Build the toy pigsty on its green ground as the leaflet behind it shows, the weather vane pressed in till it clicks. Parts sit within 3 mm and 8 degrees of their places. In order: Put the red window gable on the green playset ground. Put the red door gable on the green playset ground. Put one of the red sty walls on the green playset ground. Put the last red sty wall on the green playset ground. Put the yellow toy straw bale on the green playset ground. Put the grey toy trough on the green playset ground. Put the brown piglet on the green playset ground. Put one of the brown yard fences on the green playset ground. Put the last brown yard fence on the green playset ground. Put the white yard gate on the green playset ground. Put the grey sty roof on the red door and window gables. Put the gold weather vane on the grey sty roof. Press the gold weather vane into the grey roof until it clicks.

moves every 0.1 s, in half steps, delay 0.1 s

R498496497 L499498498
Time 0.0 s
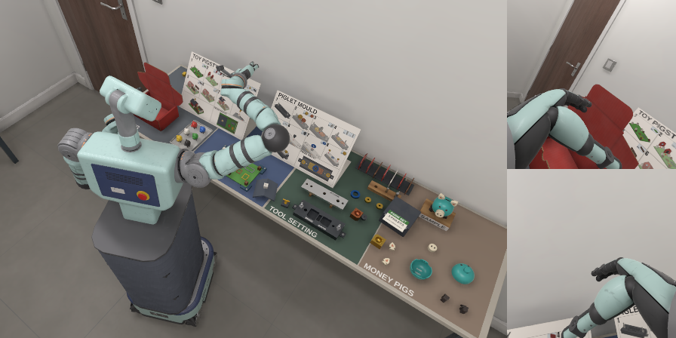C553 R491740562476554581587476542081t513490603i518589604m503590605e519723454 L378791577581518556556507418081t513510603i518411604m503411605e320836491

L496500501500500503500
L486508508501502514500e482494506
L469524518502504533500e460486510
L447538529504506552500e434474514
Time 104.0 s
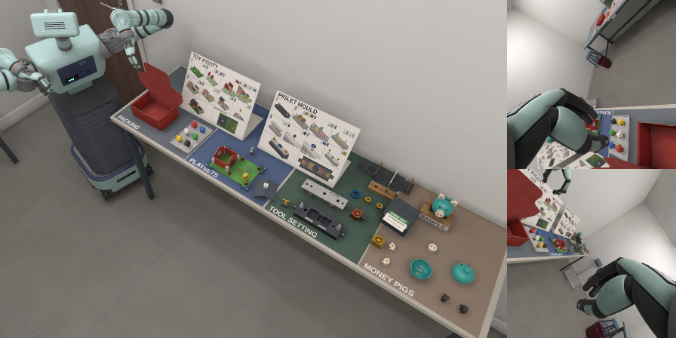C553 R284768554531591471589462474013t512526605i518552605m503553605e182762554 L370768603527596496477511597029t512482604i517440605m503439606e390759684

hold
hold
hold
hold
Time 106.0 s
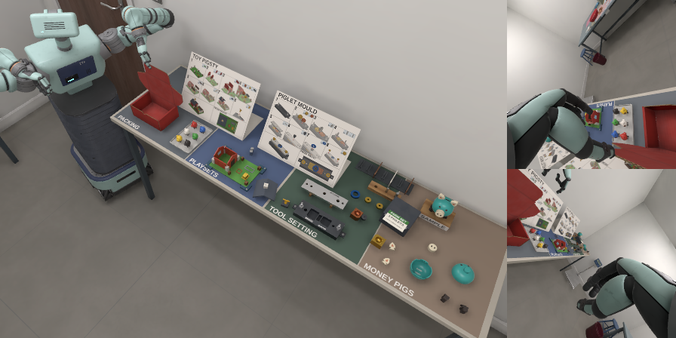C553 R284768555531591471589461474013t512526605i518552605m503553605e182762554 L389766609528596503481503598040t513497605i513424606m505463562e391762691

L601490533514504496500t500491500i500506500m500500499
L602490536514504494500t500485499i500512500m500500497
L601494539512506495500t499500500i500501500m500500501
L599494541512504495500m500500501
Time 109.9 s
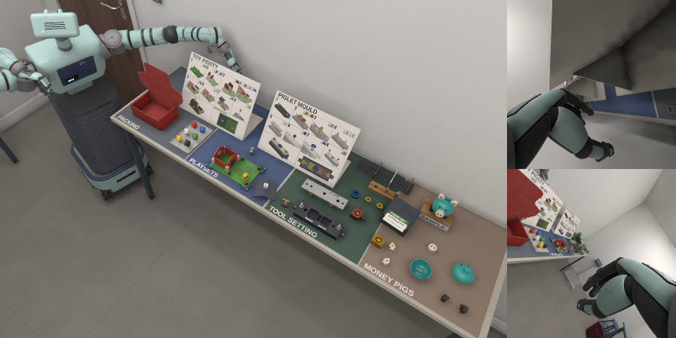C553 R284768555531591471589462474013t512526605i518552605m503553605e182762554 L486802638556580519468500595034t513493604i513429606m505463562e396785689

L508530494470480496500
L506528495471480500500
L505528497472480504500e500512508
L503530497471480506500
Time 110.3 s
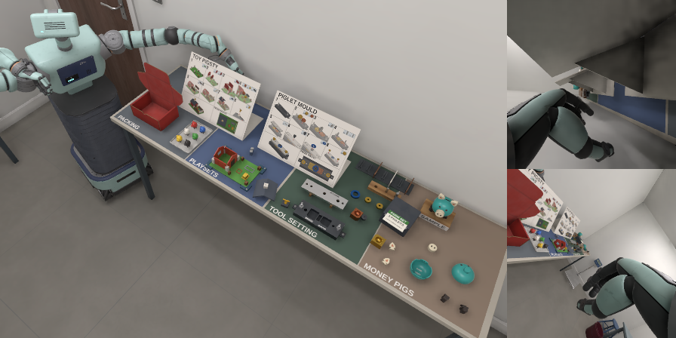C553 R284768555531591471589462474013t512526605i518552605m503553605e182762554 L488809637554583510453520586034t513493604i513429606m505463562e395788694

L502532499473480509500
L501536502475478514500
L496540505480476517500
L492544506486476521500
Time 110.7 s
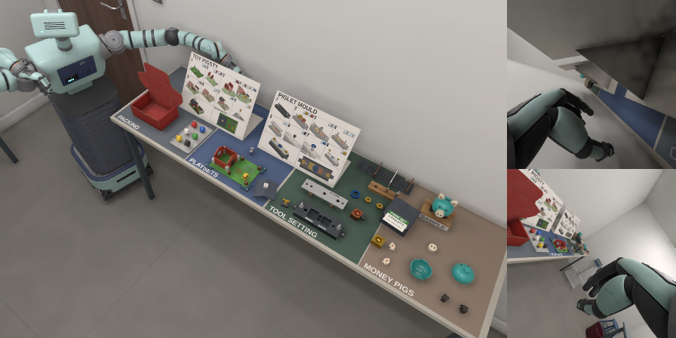C553 R284768555531591471589462474013t512526605i518552605m503553605e182762554 L488818637545589503437529572034t513493604i513429606m505463562e395792695

L489548509489478524500
L486550513495478526500
L483548514501480527500
L481546515503482526500
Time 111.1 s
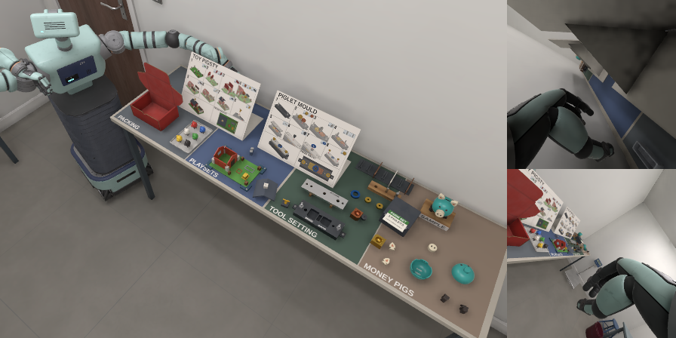C553 R284768555531591471589462474013t512526605i518552605m503553605e182762554 L486830639527596504421519559034t513493604i513429606m505463562e395794693

L481544515505484524500
L483536514507488521500
L487524509504492516500
L493510504502494507500
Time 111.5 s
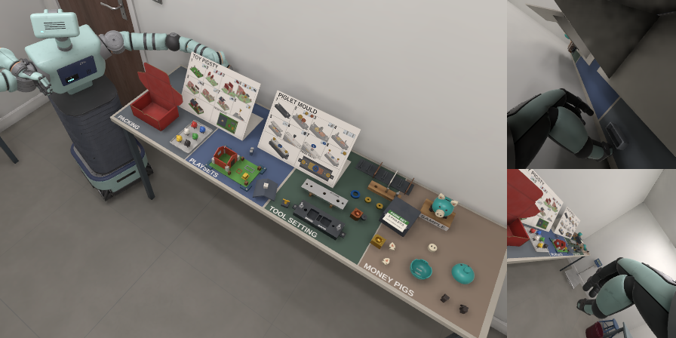C553 R284768555531591471589462474013t512526605i518552605m503553605e182762554 L482839642510599509414504551034t513493604i513429606m505463562e396796690

L495498503501498502500
hold
L498496501
hold
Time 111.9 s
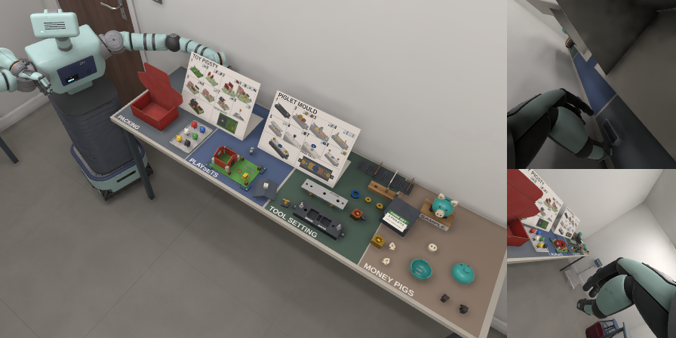C553 R284768555531591471589462474013t512526605i518552605m503553605e182762554 L482839642509599510414503551034t513493604i513429606m505463562e396797689

L498500499
L498512501
L498528501t500498500i500502500
L498532501t500495500i500504500
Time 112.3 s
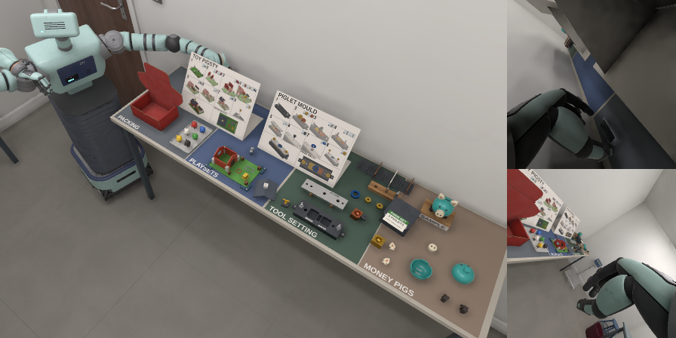C553 R284768555531591471589462474013t512526605i518552605m503553605e182762554 L482843642509599510414503551034t513493604i513429606m505463562e396798689

L499528502t500498500i500501500
L498514501
Li500499500
Lt500501500
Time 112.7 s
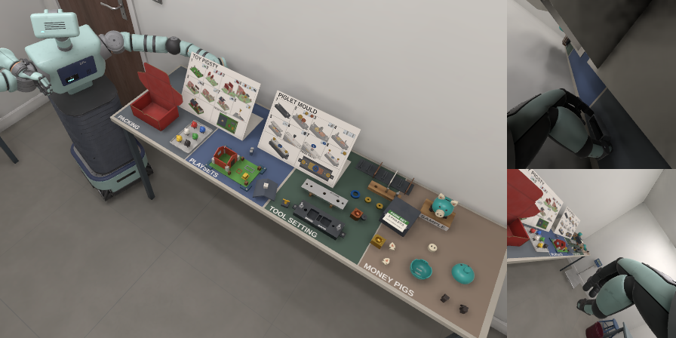C553 R284768555531591471589462474013t512526605i518552605m503553605e182762554 L482847642509599510414503551031t513491604i513430606m505463562e396800688

Lt500498500i500502500
Lt500495500i500504500
Li500504500
Lt500495500i500505500
Lt500496500i500505500
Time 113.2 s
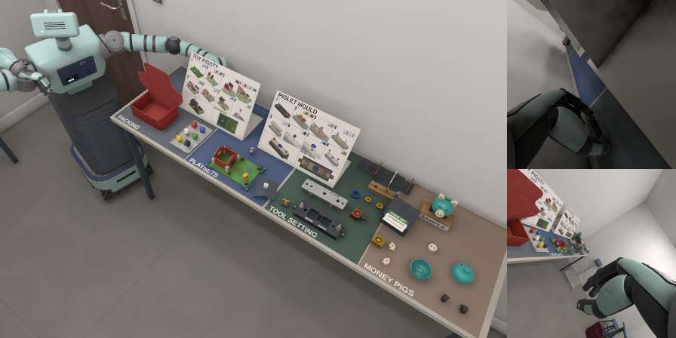C553 R284768555531591471589462474013t512526605i518552605m503553605e182762554 L482847642509599510414503551024t513486605i513435606m505463562e396800688

Lt500496500i500506500
L498496501t500498500i500503500
Lt500493499i501507499m500500498
Lt500488498i501512498m500500497
hold
Lt501486497i501514497m500500497
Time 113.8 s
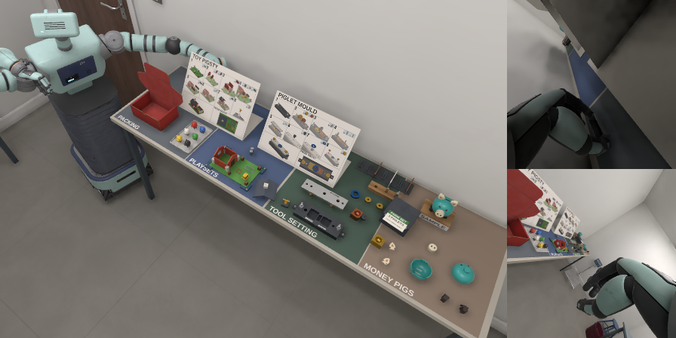C553 R284768555531591471589462474013t512526605i518552605m503553605e182762554 L482847642509599510414503551022t513485605i513437606m505463560e396800688

hold
Lm500500497
Lt501487498
hold
L498492501m500500498
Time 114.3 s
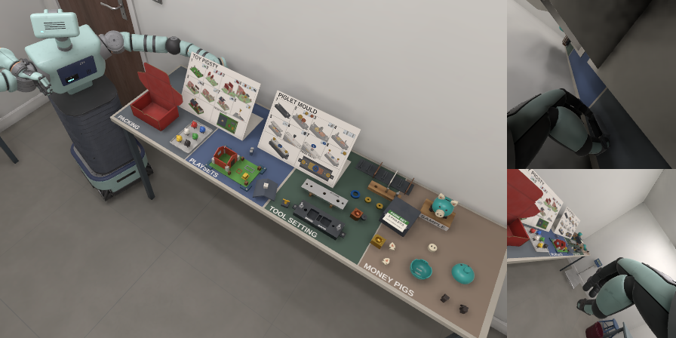C553 R284768555531591471589462474013t512526605i518552605m503553605e182762554 L482847642509599510414503551022t513485604i512437605m505463556e396800688

L498476499499500498500
L501458498498502493500
L504446495497504489500m500499498
L509440492494506484500
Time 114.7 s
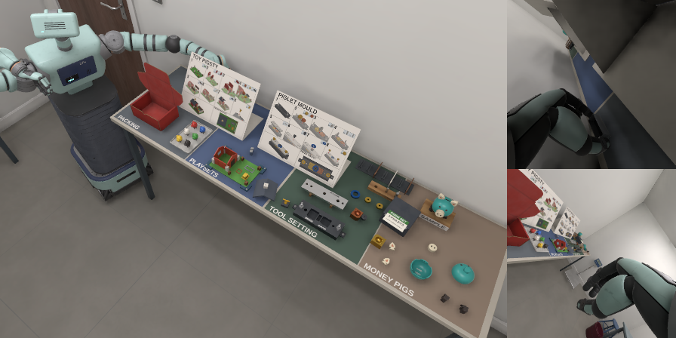C553 R284768555531591471589462474013t512526605i518552605m503553605e182762554 L483840641514599508415508552022t513485605i512438605m505463554e396798690

L512440489493510479500
L513442489494514477500
L514444487497516474500
L512444487498518470500e499486510
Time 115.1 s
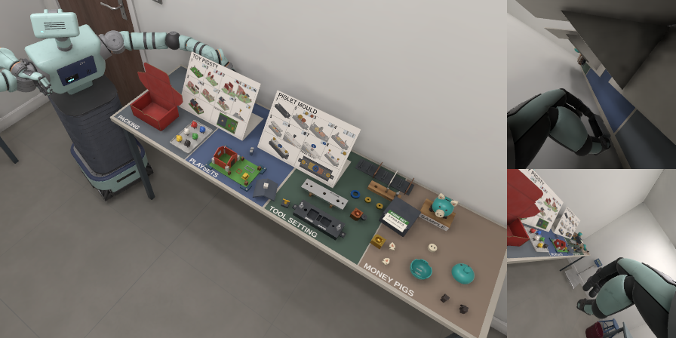C553 R284768555531591471589462474013t512526605i518552605m503553605e182762554 L487828638531595503423524559022t513485605i512438605m505462553e395795693

L510442488502520471500
L507444491510522474500
L502446492513524477500
L500448494516524480500
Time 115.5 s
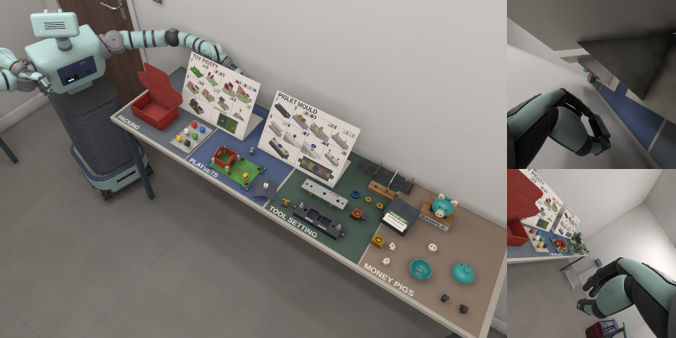C553 R284768555531591471589462474013t512526605i518552605m503553605e182762554 L490816636549587501440533573022t513485605i512438605m505462553e395791695

L497450495522524481500
L495450496523524484500
L492450498525522486500
L492450500526522489500
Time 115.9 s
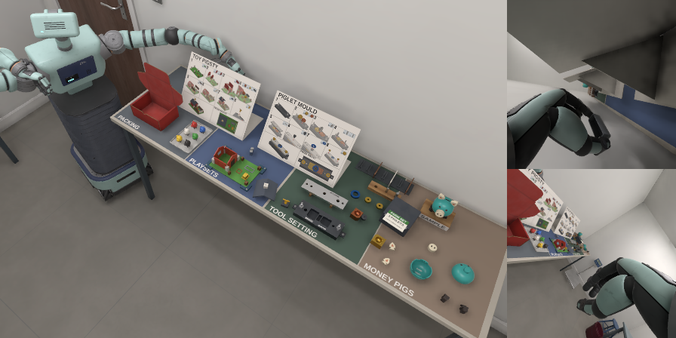C553 R284768555531591471589462474013t512526605i518552605m503553605e182762554 L490806635560580506458525587022t513485605i512438605m505462553e395788694

L489450501527522493500
L485448502528522498500
L479444502525520501500
L471444500520518504500
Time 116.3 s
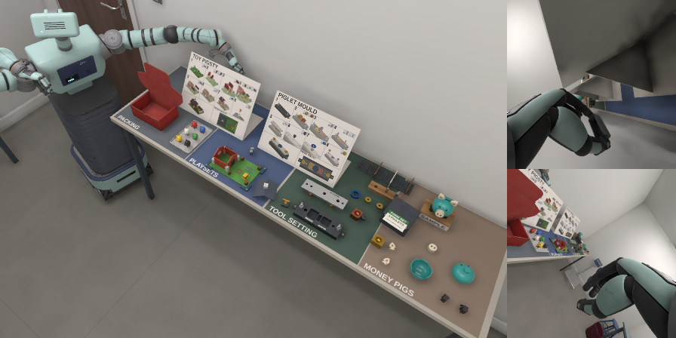C553 R284768555531591471589462474013t512526605i518552605m503553605e182762554 L487795635563576511474507596022t513485605i512438605m505462553e396783689

L464446502513516506500
L458450500508512509500
L454454499503510511500
L451458496501508511500
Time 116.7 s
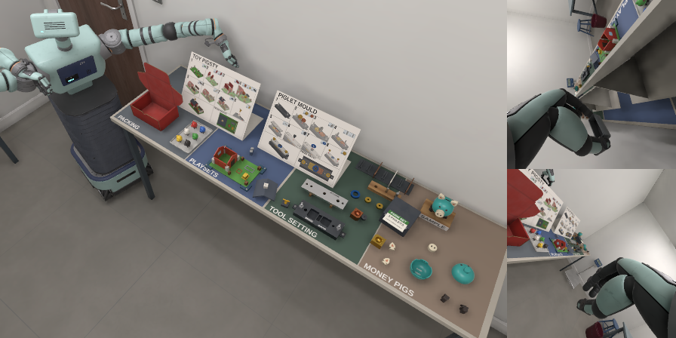C553 R284768555531591471589462474013t512526605i518552605m503553605e182762554 L479784635560579510484499599022t513485605i512438605m505462553e395778689

L448462493500506508500
L447466489499504510500
L448470487499502510500
L446472485498502508500
